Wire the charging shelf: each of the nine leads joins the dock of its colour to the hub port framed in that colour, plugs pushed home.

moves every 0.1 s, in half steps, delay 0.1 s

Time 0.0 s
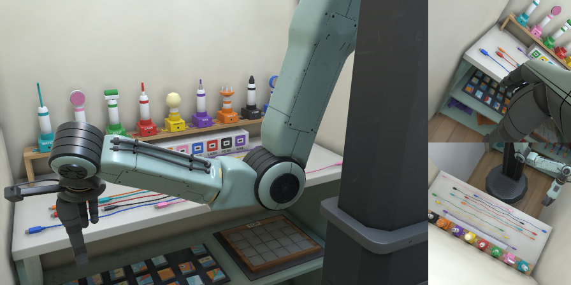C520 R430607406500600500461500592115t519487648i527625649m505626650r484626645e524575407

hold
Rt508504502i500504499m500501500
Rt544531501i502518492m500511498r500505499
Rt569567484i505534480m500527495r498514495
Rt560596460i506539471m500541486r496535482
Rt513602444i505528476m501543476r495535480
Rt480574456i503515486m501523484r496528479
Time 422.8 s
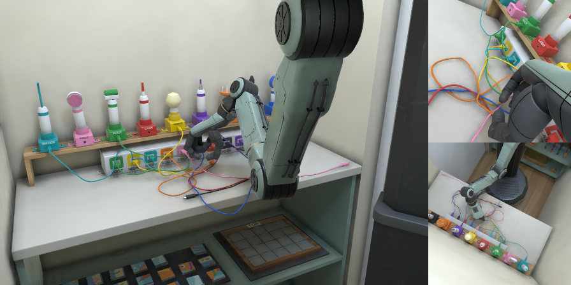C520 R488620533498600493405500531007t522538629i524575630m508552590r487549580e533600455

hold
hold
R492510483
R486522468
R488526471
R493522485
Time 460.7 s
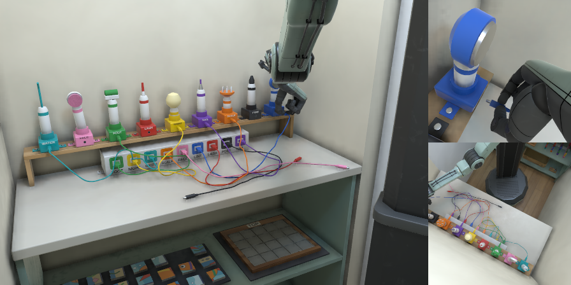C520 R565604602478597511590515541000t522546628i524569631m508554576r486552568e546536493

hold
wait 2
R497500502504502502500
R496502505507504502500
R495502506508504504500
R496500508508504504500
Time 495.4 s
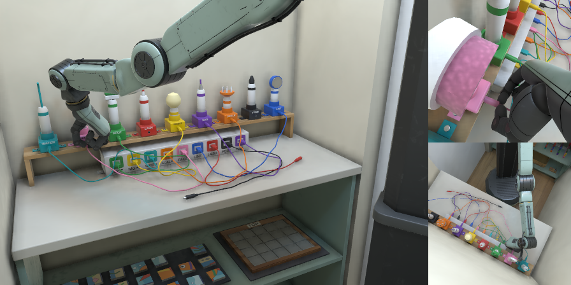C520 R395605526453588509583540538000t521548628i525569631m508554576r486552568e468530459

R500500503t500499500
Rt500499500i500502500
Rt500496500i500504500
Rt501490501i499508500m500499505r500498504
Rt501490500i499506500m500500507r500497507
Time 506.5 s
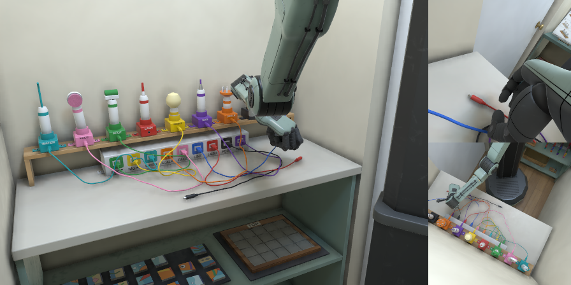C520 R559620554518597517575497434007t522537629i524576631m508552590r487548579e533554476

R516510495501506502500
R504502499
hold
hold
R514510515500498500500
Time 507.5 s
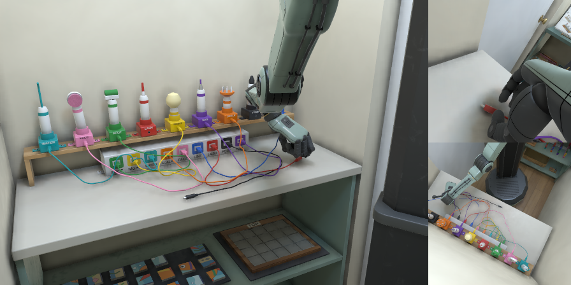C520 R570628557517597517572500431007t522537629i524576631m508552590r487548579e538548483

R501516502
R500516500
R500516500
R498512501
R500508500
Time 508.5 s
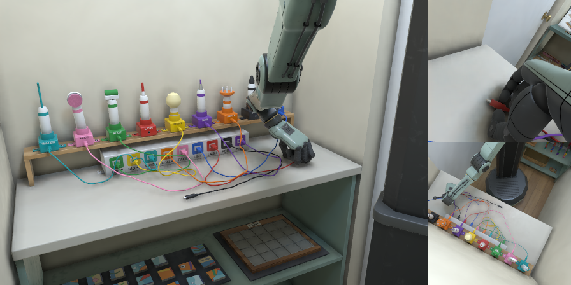C520 R570633558517597518573500431007t523538628i524575630m508552590r487548579e538542488

Rt501518492i503483491
Rt502521490i503481490m500500496r500500497
Rm500500496r500500497
R500498497t502520490i504482490m500500496r500500497
R500490500t503521489i503480489m500500496r500501497
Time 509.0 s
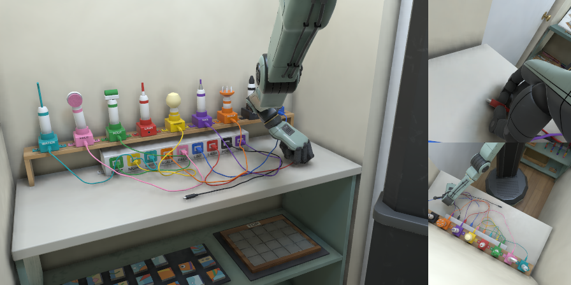C520 R570634558516597518573500431000t523544626i526568628m508552584r487549575e538542488

R500482500t503521488m500500496r500501497
R500478500t503518490i504483490m500500496r500501497
R500470497t502514492i503487492m500500497r500501497
R502458496t501510495i502490494m500501497r500501497
R504454495t501509495i501491494
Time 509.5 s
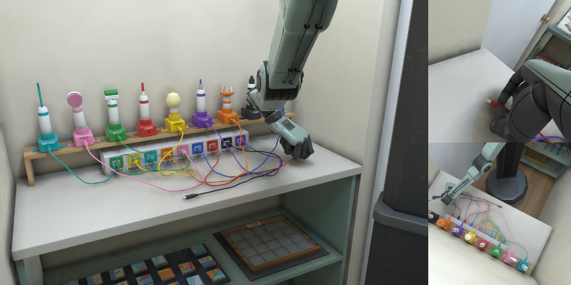C520 R570629558516597518573500431000t523545627i525568630m508552577r487550569e538547484

R502454493t501512494i500488493m500502499r500502499
R502466496t502514492i502486491
R500484497499500498500t502517490i503484489
Rt502516491i500484490
Rt503512493i497489493m500501499r500500499
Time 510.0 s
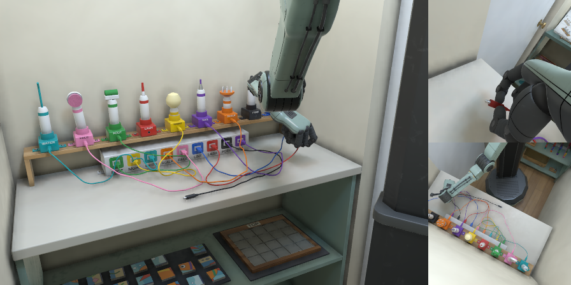C520 R571619556517597518573500431000t522545627i530567629m508554575r487552567e539551480

Rt503508496i499492496
Ri500492495
Rm500499500
hold
hold
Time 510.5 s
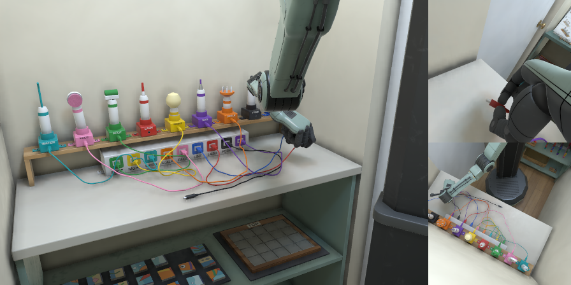C520 R571619556517597517573500431000t523544627i525568630m508555574r487552566e538551480

hold
R489492496501496502500
R476482491503492500500
R459476483503486500500
R447470480504480502500t502510495i502491495m500500501r500500501
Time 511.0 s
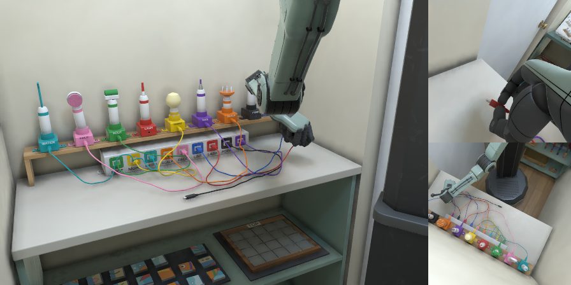C520 R569618556516597518574501433000t523544627i525568630m508554575r487552566e537554477

R436466476505474504500
R428466475508470504500t502512493i503488493
R423470476508466504500t502514492i502486491
R422474477507464502500t502517490i502484489
R420476478505462504500t503519489i499482488
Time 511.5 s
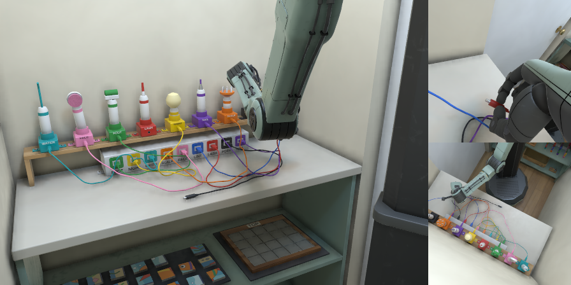C520 R552609551508596527587506452000t523545627i528568630m508554576r487552567e532564460

R419478479504462502500t505522486i497482487
R417478480504462502500
R419480479503464500500t505521487
R420482478501464502500
R419484479501464502500
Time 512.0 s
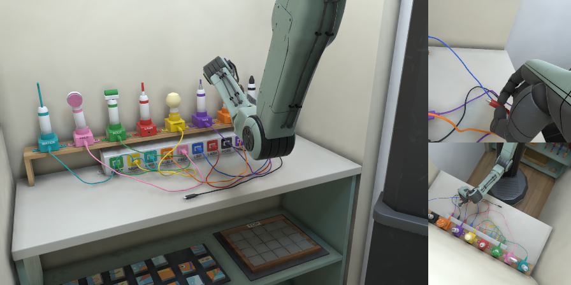C520 R527601544495595532599509490000t522545627i525568630m508554576r487552567e527570447

R417488478498466501500
R417490478498466501500t505520488i504482487
R420494478497468502500i504481487
R423496476496470501500t505521486i504480486
R435498477496472501500t504519488i504483488
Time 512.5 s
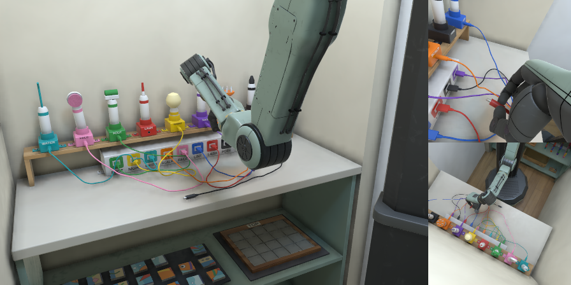C520 R503598538484595528597510523000t523545627i525568630m508554576r487552567e524572441

R445500481496476501500t503516491i503486491m500500499r500500499
R457502487498484501500t502512494i502489494
R471502492498488501500t502508496i501492496
R486500495i501492495
Rm500500501r500500501
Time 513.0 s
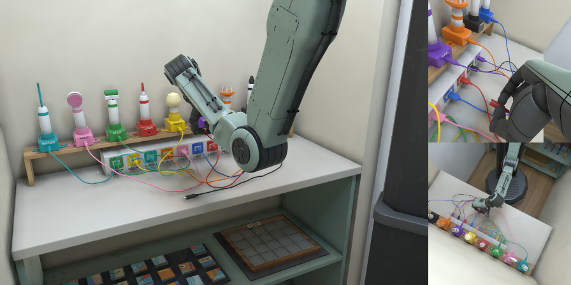C520 R489598533480596521591510541000t523544628i525568630m508554575r487552566e521572439

hold
hold
R488498501
R475498504
R460496508
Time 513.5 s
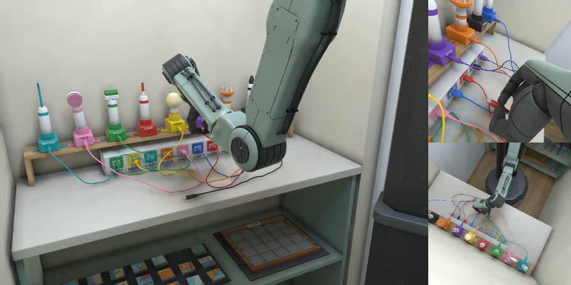C520 R488598533479596521590511541000t524544628i525568630m508554576r487552567e520572439

R450496511499500498500
R439498512
R433500511
R433502511497500500500
R436506509t502510495i502491494
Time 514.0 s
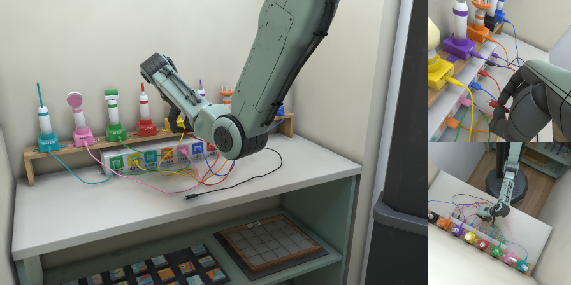C520 R471598536480596520591510541000t524544628i525568630m508554576r487552567e511567445

R445510507
R455510504498498501500t502512493i502489493
R467508503t502515492i503486492
R477506503498500501500t502514492i503487492
R488504501t502510495i502490494m500501499r500500499
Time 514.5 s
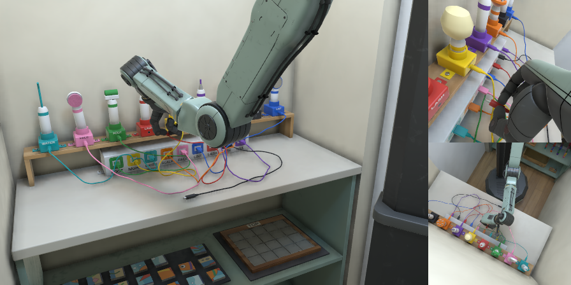C520 R458600537480596518590510541000t524544627i525568630m508554576r487552567e503562450

Rt501508496i501492495
hold
Rm500499500
hold
hold
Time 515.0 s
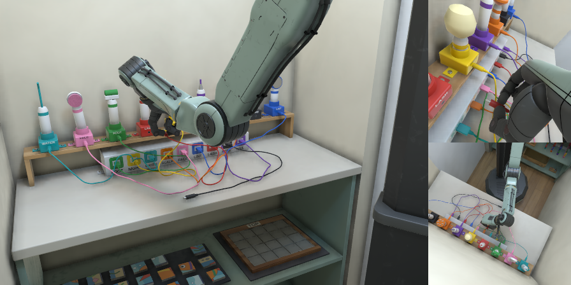C520 R458601537480596518590511541000t523544627i525568630m508554575r487552566e502561451

hold
hold
R488496507499500498500
R473494513496500498500
R457496520495500496500t502509495i501491494m500500501r500500501
R451500525494498495500t502508496i501492495
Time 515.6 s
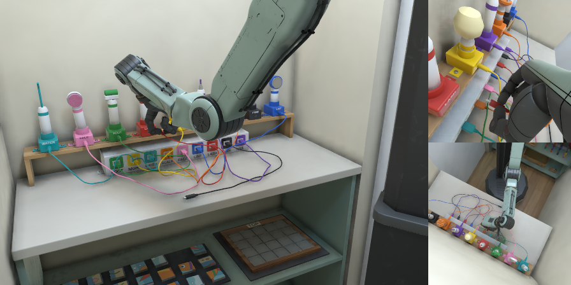C520 R455600539481597517590511541000t523544627i525568630m508554575r487552566e499559453

R463514524492498496500t502509495i502491494
R478528517493498498500t502512494i502488493
R486522518t502514492i503486492
R490506520t503517490i504484490
R495500514t503519489i504482488
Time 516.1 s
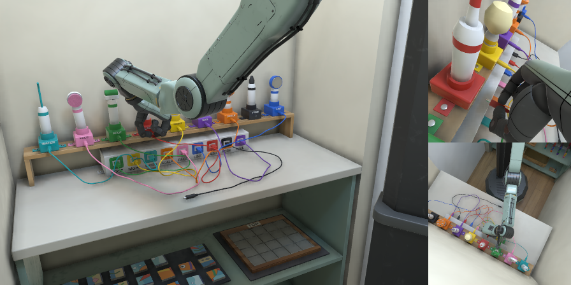C520 R446604545484598511590510542000t524544627i525568629m508554576r487552567e490549461

hold
Rt502515492i503486491m500501498r500500499
Rt501511494i502490494r500501498
R500498500t501508496i501492495r500500499
hold
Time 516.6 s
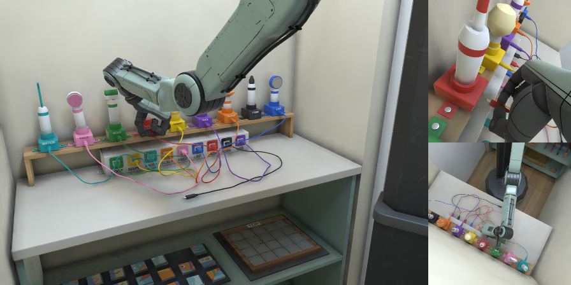C520 R445604546484598511590510542000t524545627i525568629m508555574r486553566e489547462

Rm500499501
hold
R498500501
R496502505502500503500
R495504509505500504500
R496504508
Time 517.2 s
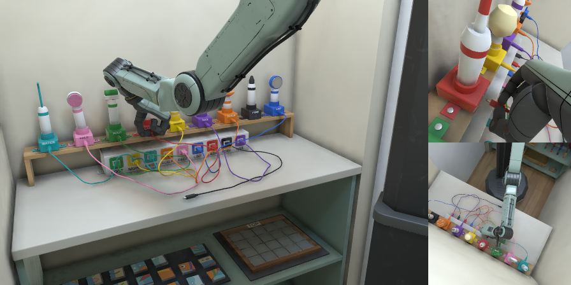C520 R445605547483598512590511542000t524545627i525568629m508554575r487552566e489547462

R496502505
R498500507
R498498507
R498498507
R498500507
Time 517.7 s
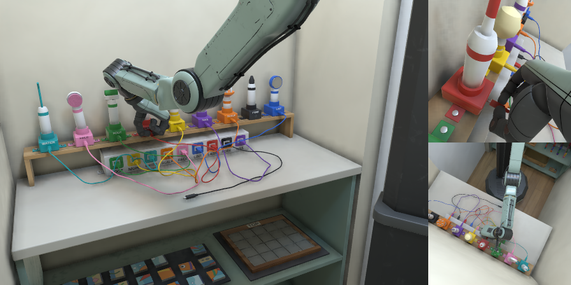C520 R444605549482598513590510542000t523545627i525568629m508554575r487552566e488546464

Ri502491495m500500501r500500501
Rt502511494i502489493
Rt502514493i503486492
Rt503516491i504484490
R497500502t503520488i504481487
R495502506501506502500t504521487i505480486
R495502509504512502500
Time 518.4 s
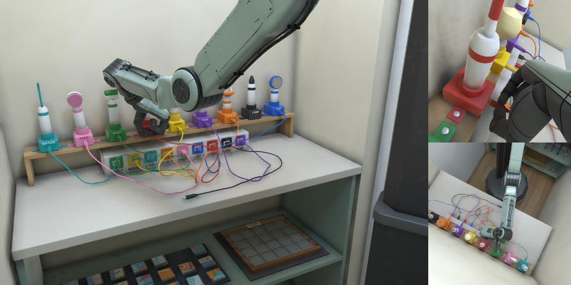C520 R444605550482598513590510542000t523545627i525568629m508554576r487552567e488545464

R491500512501512502500t504523487i505478486
R490500513500512500500
R494500515
R497500515
R495500516
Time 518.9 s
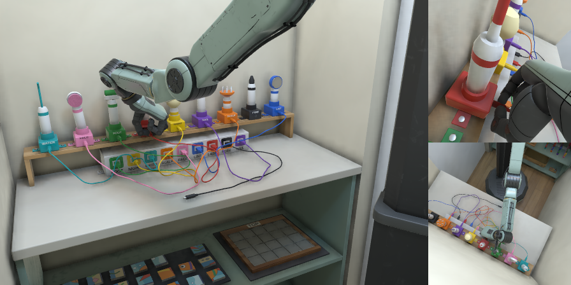C520 R442605551483597516594510533000t522546627i524568630m508554576r487552567e485540467

hold
R492500516
Rt505522486
hold
hold
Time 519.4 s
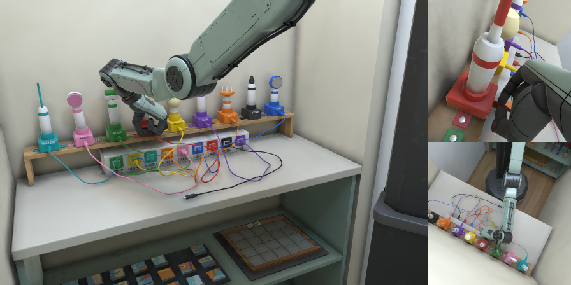C520 R442605552483597516594510533000t521546627i524568630m508554576r487552567e484539468

R496502508t503515492i503484491
R500500503t501504498i501496498
R500500503t500499500i499500500
R500502503i499501500
Rt500499500i499501500
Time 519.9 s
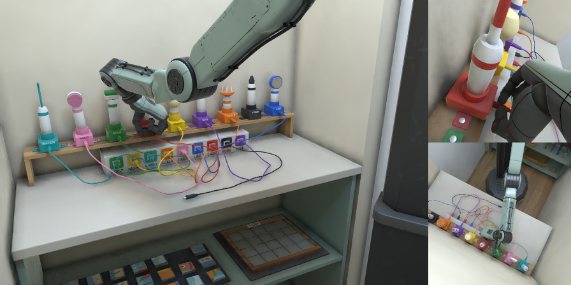C520 R442605552483597517594511533000t520545627i525569630m508554576r487552567e485540467

Rt501499500i500501500
Rt500496500i499504500
Rt501493501i499506500m500499505r500498504
Rt502493501i499506500m500499507r500497508
Rt502497501i500502500m500500507r500497509
Rm500500507r500499507
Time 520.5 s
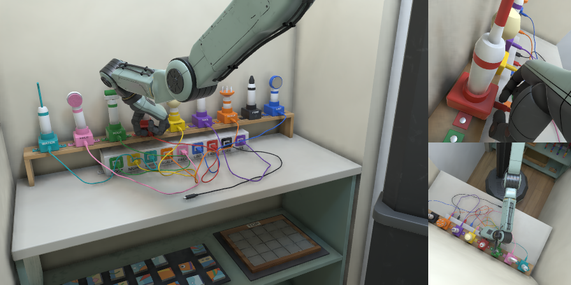C520 R442605552483597516594511533008t522537628i523576630m508553581r487549573e485540467

Rm500500506r500499505
R502498493m500499505r500500503
R506498485
R510498477
R513498475
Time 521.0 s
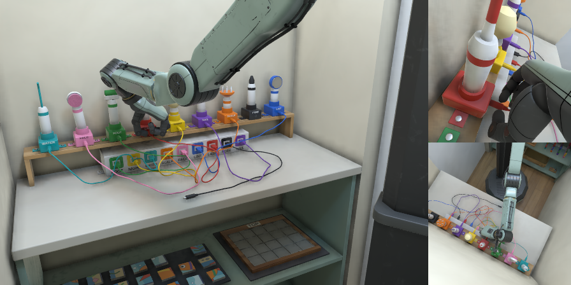C520 R443605550483597516594511533007t522538629i524575630m508552589r487549579e486542466

R513498475
R510500477
R505500486
hold
hold
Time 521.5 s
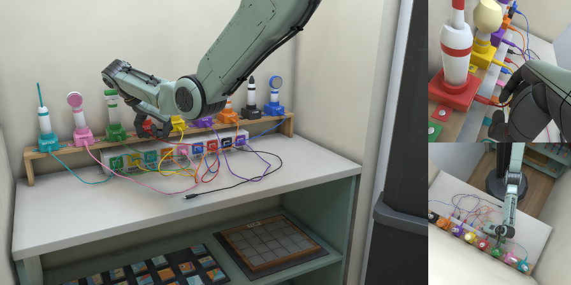C520 R446604544483597517594511533007t522538629i524575630m508552589r487549579e490549460

hold
R502484496
R507468490497498500500
R517466479491488502500
R527474469486478505500
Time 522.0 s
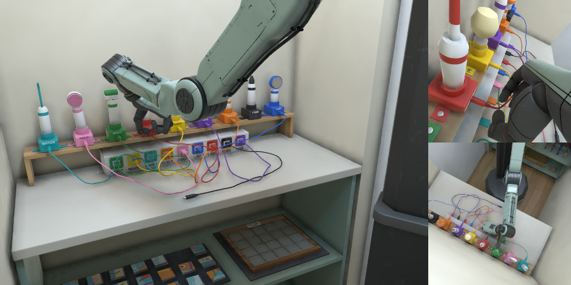C520 R447600543483597515593511535007t522538629i524575630m508552589r487549579e490550460

R536492462483466508500
R541512461482454509500
R542524460483448508500
R541528461486448508500
R539528462490448510500
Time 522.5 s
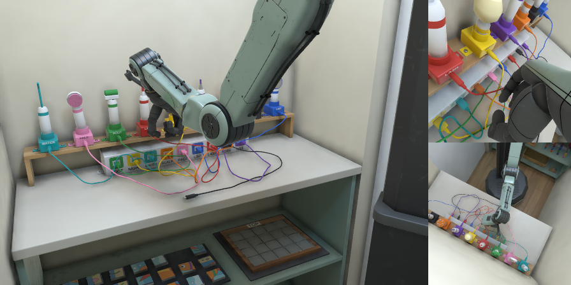C520 R456600532475597493575524562007t522538629i524575630m508552589r487549579e505562452

R538530461495448509500
R538530461496448508500
R540530460499446508500
R540530457503446510500
R540530454507448510500
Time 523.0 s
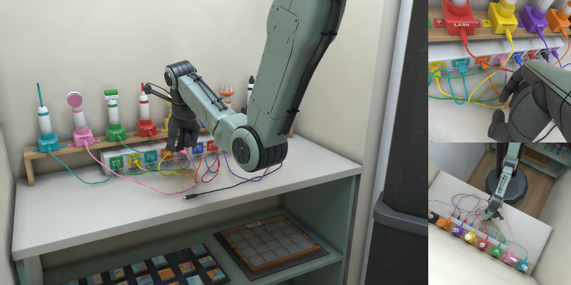C520 R467609519476594474527532591007t522538629i524575630m508552589r487549579e521572439

R541530451510448510500
R542532450513450510500
R544532449517452509500
R544532449519454508500
R541528451518462507500
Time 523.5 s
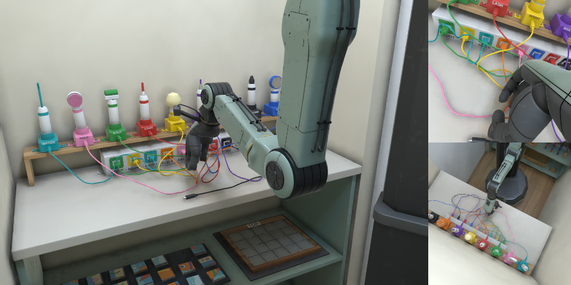C520 R479618505480595476478520596007t522538629i524575630m508552589r487549579e537577418

R534524459516470505500
R526518468512480503500
R519512478510488503500
R509506488504494502500
hold
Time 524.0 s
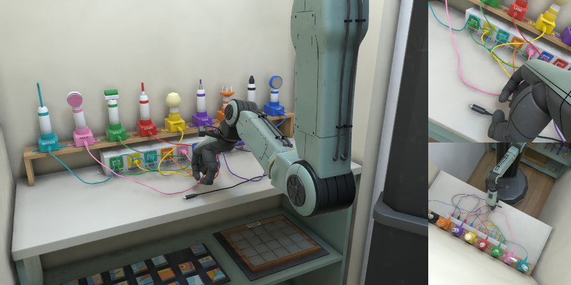C520 R487623497481597484457507590007t522538629i524575630m508552589r487549579e544577401

hold
hold
R478516491504486502500
R461532482509476505500
R468534484509480505500
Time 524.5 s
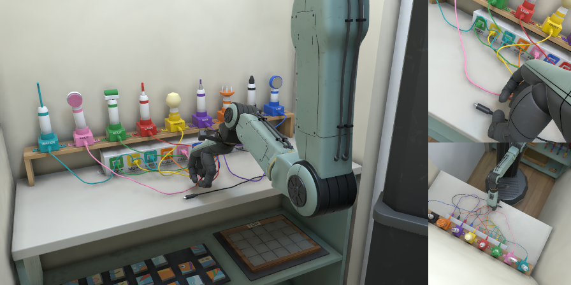C520 R484625495481597485451504587007t522538629i524575630m508552589r487549579e545577400

R484530492505488504500
R495526496
R499522498
R500516500
R500510500
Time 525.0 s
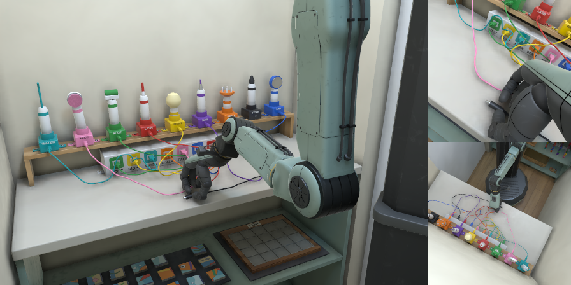C520 R480632494480597486444500583007t522538629i524575630m508552589r487549579e545577400

R500510500
R500510500
R500510500
Ri500498500
Rt500507498i501492497m500500498r500500498
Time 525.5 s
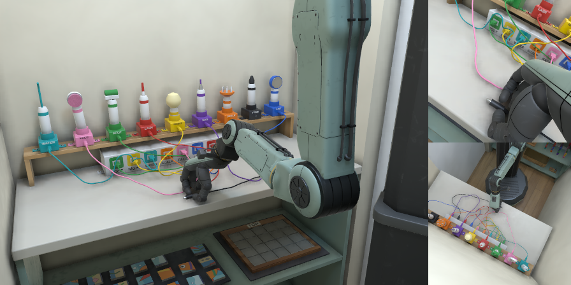C520 R480634494480597487444500583007t523538628i524575630m508552589r487549579e545577400

Rt502516493i503485492m500500496r500500496
Rt503524488i505479487
Rt502520490i503482490m500500496r500500497
R499498498m500500496r500500497
R499490498t502520490m500500496r500500497
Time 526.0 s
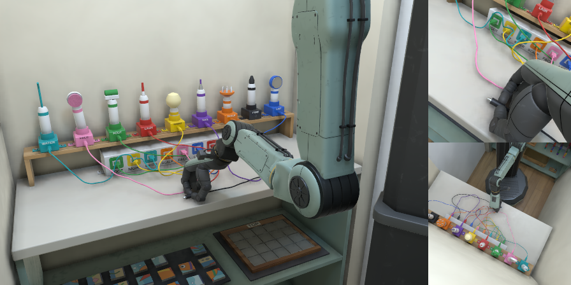C520 R481634494480597486444500583000t523545626i525568628m508552584r487549575e545577400

R500482500t503520490i503481490m500500496r500501497
R500478500t502517492i502484492m500500496r500501497
R502470499t502513494i502487494m500500496r500501497
R502458496t502510496i502489495m500500497r500501497
R502452496m500501497r500501497
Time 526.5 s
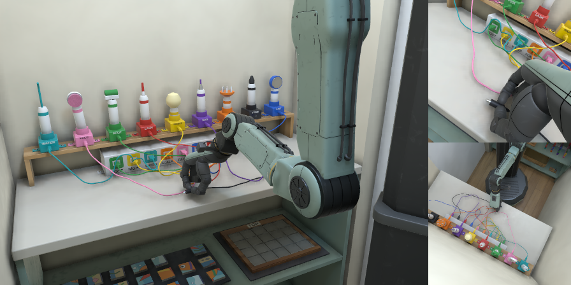C520 R481628494480597487444500583000t522545628i527568630m508552578r487550570e545577399

R501454494t502512494i500488494
R502466496m500502499r500501498
R502484499t501511495i501489494
hold
hold
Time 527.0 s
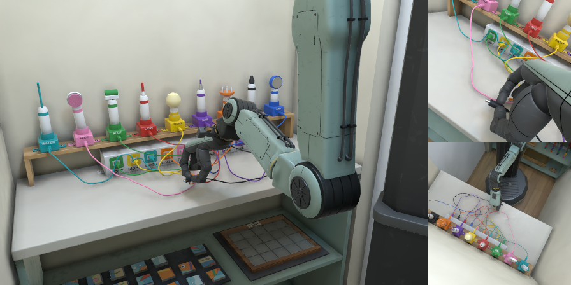C520 R481619492480597486444500583000t522545628i525568631m508554575r487551567e546577399

hold
R507494512500506500500
R515488529500514500500
R525482546500522500500
R534476557500528500500
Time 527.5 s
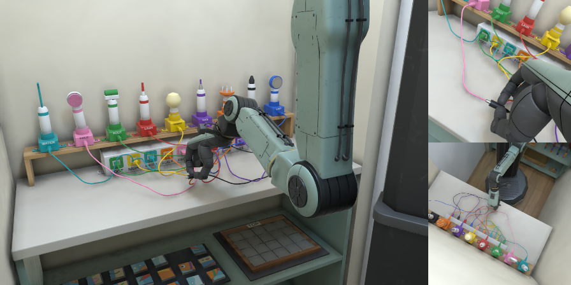C520 R483618496479597487449500586000t521545628i524568631m508554575r487551567e545577400

R541472567500534500500
R545468572500538500500t503512494i503488493r500500501
R546464573500538500500t503514492i503486491
R546464573500538500500t503517490i503483489
R549466573499540498500t503519489i503481487
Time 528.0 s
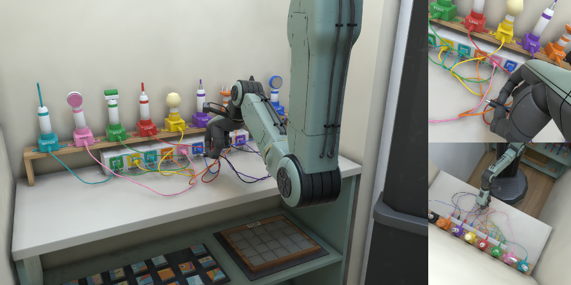C520 R495609516475597495482501598000t522545628i526568631m508554575r487551567e541578409

R550466572499540498500t503521487i503479485
R550466572499540498500t504523485i504477484
R552468571499542498500
R552470571499544498500
R553474573497546500500
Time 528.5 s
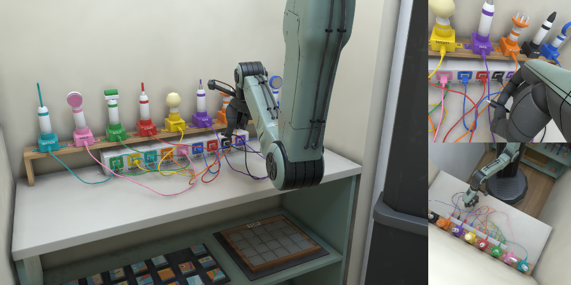C520 R508600535474597502518503598000t522545628i524568631m508554575r487552568e538577425

R556480573496546501500
R556484573496546501500
R558488572496548501500
R559494571496550501500
R560502568494550499500
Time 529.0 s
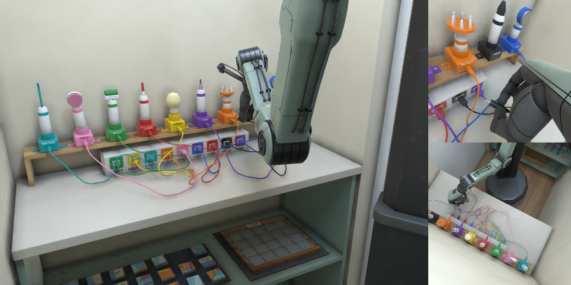C520 R524595556475596509559507581000t522545628i524568631m508554575r487552568e536572444

R557506565494548499500
R551510554496542498500
R543512543498534497500
R530512530498526497500
R520508520499518498500
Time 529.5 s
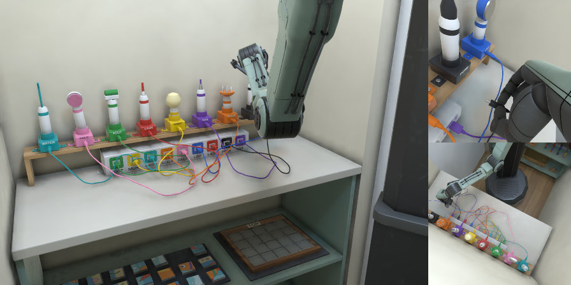C520 R540597573480597515588511547000t522545628i524568631m508554575r487552568e535563463

R510504510499508498500t504522486i505479485
Rt503518489i504482488m500500499r500501499
R500500500t502514492i503486491m500501498r500501498
Rt501510495i502489494
Rm500499500
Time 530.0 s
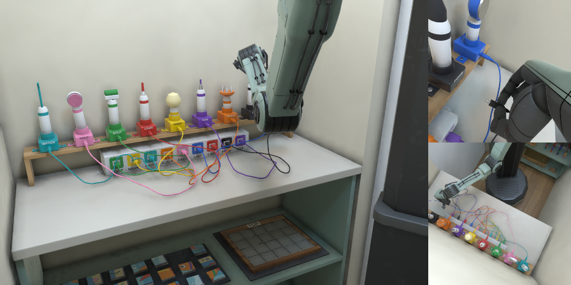C520 R542598575482597515590510542000t522545628i525568631m508555574r486552566e535561467

Rm500499501r500500501
R500500503
R501498514502502496500
R502498529501502492500
R501502544500500487500
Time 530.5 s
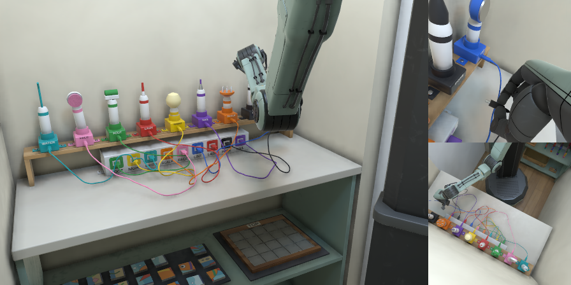C520 R543598577484598516591508541000t522545628i524568631m508554575r486552567e535560468

R502510552501500484500
R498524544499500488500t502513493i503487491m500500501r500499500
R496536531497500492500t503515492i504484490
R493524523t503518490i504482488
R490506520t503520488i504480486
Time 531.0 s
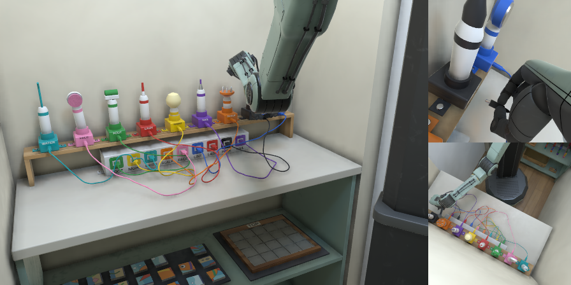C520 R543604588494599513591500541000t522545628i524568631m508554575r486552567e532552478

R493498513t504522486i505478484
Rt503519489i504481487
R500500500t502515492i502485490m500501498r500501499
Rt502511495i502489493
Rt502510495m500500499
